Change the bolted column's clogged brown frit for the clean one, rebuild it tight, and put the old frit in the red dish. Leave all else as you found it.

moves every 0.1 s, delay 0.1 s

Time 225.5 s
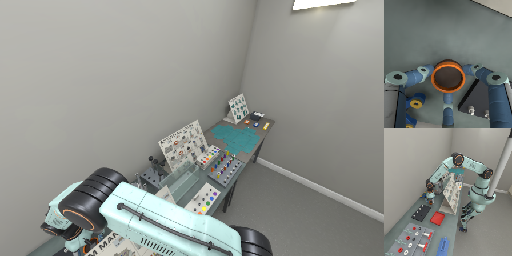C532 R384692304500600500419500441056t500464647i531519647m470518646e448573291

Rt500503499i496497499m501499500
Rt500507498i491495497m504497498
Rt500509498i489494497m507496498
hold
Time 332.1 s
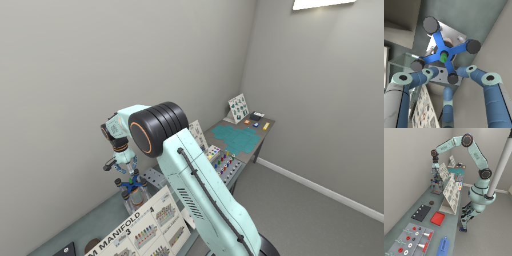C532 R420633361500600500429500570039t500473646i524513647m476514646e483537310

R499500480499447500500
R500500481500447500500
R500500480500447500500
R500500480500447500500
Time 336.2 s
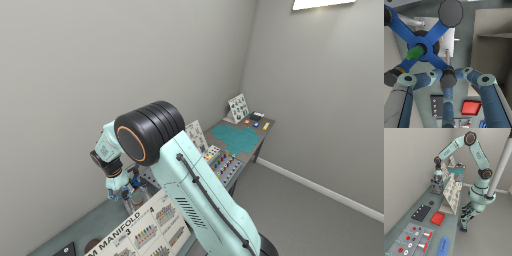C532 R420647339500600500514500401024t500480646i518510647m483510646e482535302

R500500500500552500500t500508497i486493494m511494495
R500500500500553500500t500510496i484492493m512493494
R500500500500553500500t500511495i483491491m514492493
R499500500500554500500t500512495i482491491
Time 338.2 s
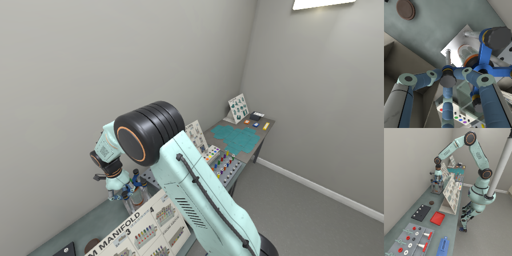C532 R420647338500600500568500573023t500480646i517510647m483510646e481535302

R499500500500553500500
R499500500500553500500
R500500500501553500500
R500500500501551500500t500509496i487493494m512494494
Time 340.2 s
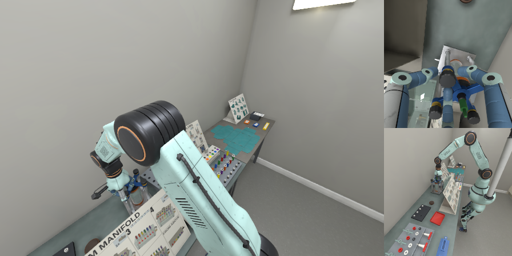C532 R420647338500600500431499573039t500472646i524514647m476514646e482534302

R500500501500445499500
R500500500500444500500
R500500500500445500500
R500500500500445500500
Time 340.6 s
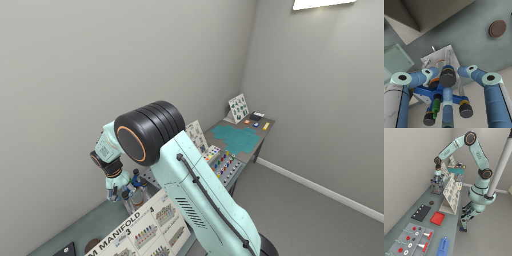C532 R420647339500600500400500508039t500472646i524514647m476514646e482534302

R500500500500445500500
R500500500500445500500
R500500500500445500500
R500500500500445500500
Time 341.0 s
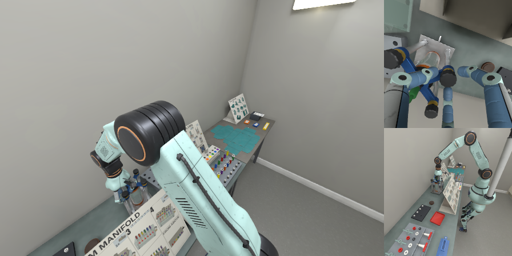C532 R420647339500600500427500432039t500472646i524514647m476514646e482534302

R500500500500444500500
R500500500500444500500
R500500500500445500500
R500500500500446500500t500504500i495498500m504498500
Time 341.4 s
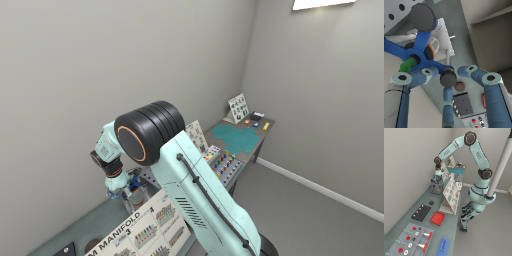C532 R420647339500600500503500400039t500472646i524514647m476514646e482535302

R500500500500445500500
R500500500501448500500i495498500m504498500
R500500500501468500500t500504500i495497500m504498500
R500500500500489500500i496497500m504498500
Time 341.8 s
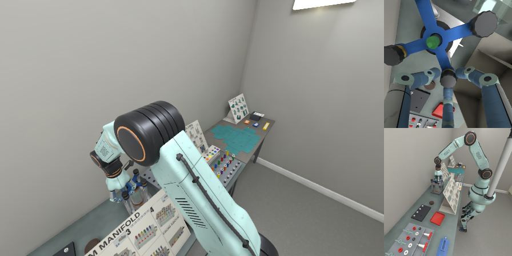C532 R420647339500600500571500430031t500476646i520512647m480512646e481535302

Rt500504501i495497500
Rt500504500i500500499m500501500
R499500500500504500500t500500499i498498499m501499500
R499500500500523500500t500504498i491494496m508495497
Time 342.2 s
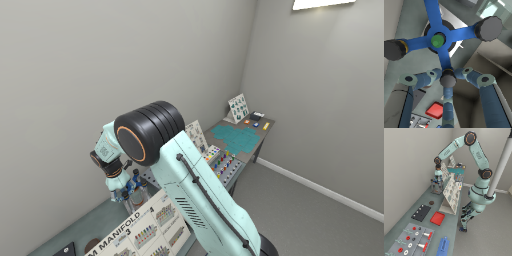C532 R420647339500600500573500432027t500480647i518511647m481511647e481535302

R500500500500544500500t500509496i484491492m514491493
R500500500500553500500t500511496i482491491m516490492
R500500500500555500500t500511495i481491490m516490491
R500500500500555500500i481492490
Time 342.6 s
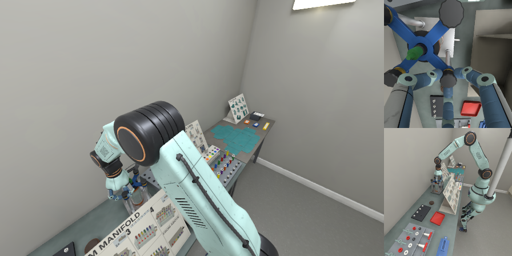C532 R420647339500600500518500402024t500481646i518509647m483510646e481535302

R499500500500555500500
R499500500500554500500
R499500500500555500500
R499500500500555500500
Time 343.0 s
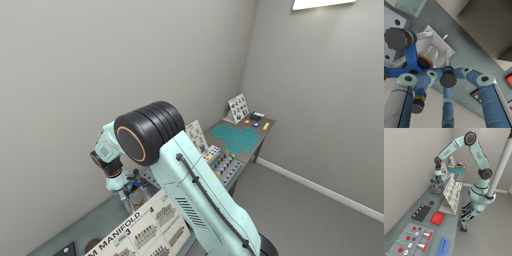C532 R420647339500600500440500420023t500481646i518509647m483510646e481535302

R499500500500555500500
R499500500500555500500
R499500501500555500500i481493491
R499500501500555500500
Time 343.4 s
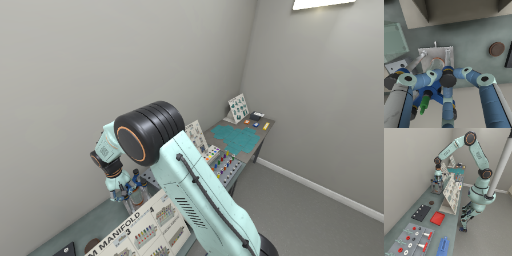C532 R420647338500600500400500491024t500480646i518509647m483510646e481535302

R499500501500555500500
R499500501500555500500
R500500501500554500500
R500500501501554500500t500512495i481494491m516492492
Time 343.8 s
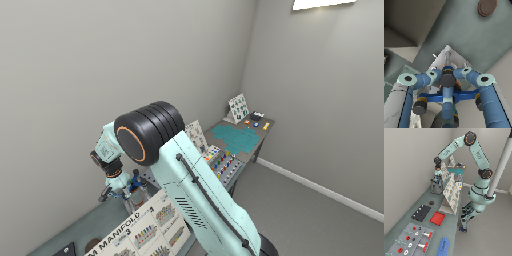C532 R420647339500600499426501568023t500480646i517509646m482509646e481535303

R500500501501555500500
R500500501500556500500
R500500501500555500500
R500500501500555500500
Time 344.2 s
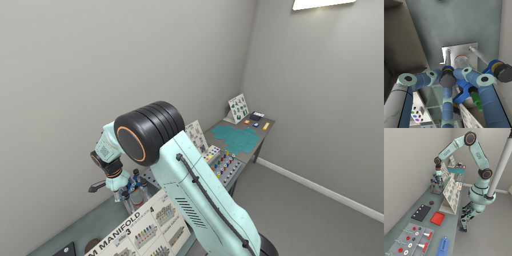C532 R420647339500600500501500600023t500480646i517509647m482509646e481535303

R500500501500554500500
R500500501500555500500
R500500501501555500500
R500500501501555500500
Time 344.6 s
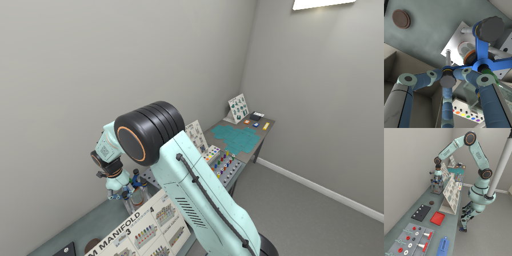C532 R420647339500600500574500567023t500480646i517510646m482509646e481535303

R500500500500554500500
R500500500500555500500
R500500500500552500500t500508496i486495494m513494494
R500500500500534500500t500503499i495498498m505498498
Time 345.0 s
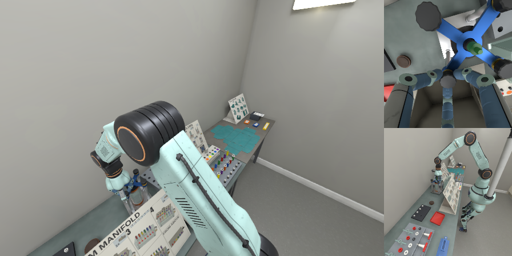C532 R420647339500600500598500482024t500481646i517510647m482510647e481535302

R500500500500512500500t500499500i501500500m499500500
R500500500500482500500t500496500i503501500m497501500
R500500500500457500500t500495500i504502500m496502500
R500500500500446500500t500493500i507503499m495504499
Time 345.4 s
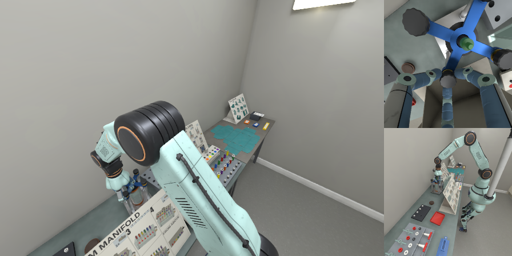C532 R420647339500600500600500492029t500478646i519511647m479510647e481535303

R500500500500445500500t500495501m497503500
R500500500500445500500i503502500
R500500500500445500500
R500500500500445500500
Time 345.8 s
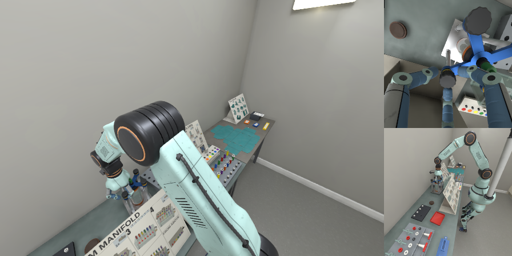C532 R420647339500600500573500568040t500472647i524514646m476514647e481535303

R500500500500445500500
R500500500500444500500
R500500500500445500500
R500500500500445500500
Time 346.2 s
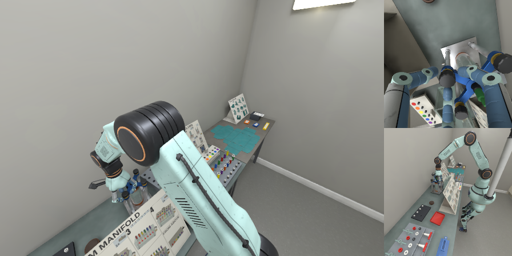C532 R420647339500600500498500600040t500472647i524514647m476514647e481535302

R500500500500445500500
R500500500500445500500
R500500500500445500500
R500500500500445500500
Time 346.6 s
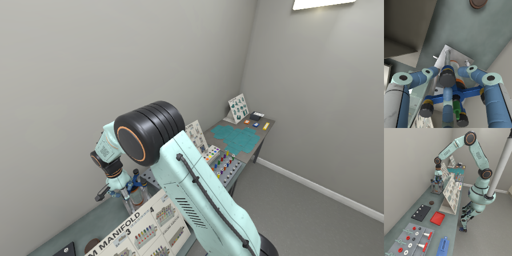C532 R420647339500600500424500565040t500472647i524514647m476514647e482535302

R500500500500445500500
R500500500500445500500
R500500500500445500500
R500500500500445500500
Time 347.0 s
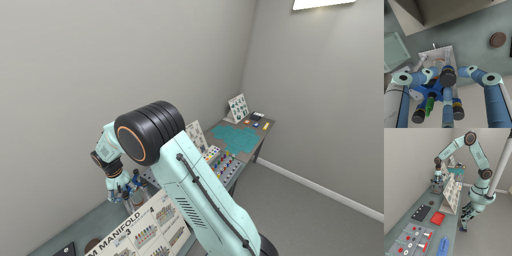C532 R420647339500600500401500488040t500472647i524514647m476514647e482535302

R500500500500445500500
R500500500500445500500
R500500500501445500500
R500500500501444500500
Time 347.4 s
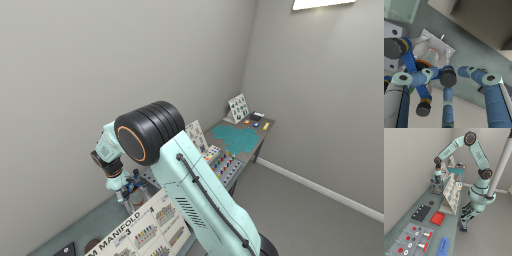C532 R420647339500600500442500419040t500472647i524514647m476514647e482535303

R500500500500444500500
R500500500500445500500
R500500500500445500500t500506500i496497500m505498500
R500500500500445500500
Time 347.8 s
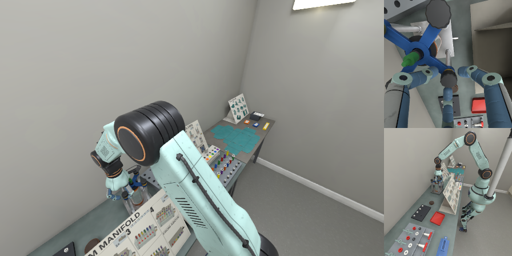C532 R420647339500600500522500402040t500472647i524514647m476514647e482535303

R500500500500448500500t500506500i495497500m505497500
R500500500500468500500t500506500i495497500m505497500
R500500500500489500500t500506500i495497500m505497500
Rt500506500i495497500m501500500
